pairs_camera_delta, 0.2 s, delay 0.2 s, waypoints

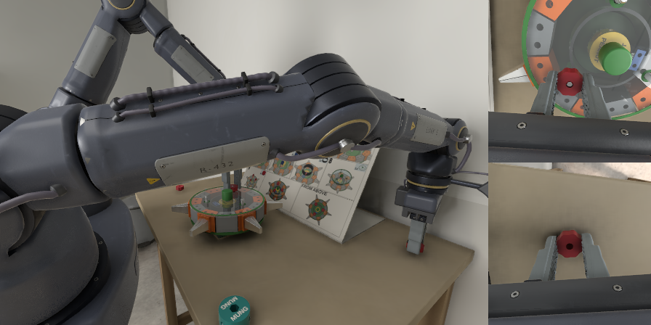R 358 168 474, 1 97 24, -71 17 -68, 26. L -33 65 629, 1 97 24, -75 17 -64, 26. Base. Camera 300, -2 -97 -24

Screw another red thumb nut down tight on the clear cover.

R: position x=-1 y=-1 z=+0 rotation rx=+0.1 ry=+0.8 rz=+0.0 grip=-26 | L: position x=+0 y=+0 z=+0 rotation rx=+0.3 ry=+22.5 rz=+5.6 grip=-26
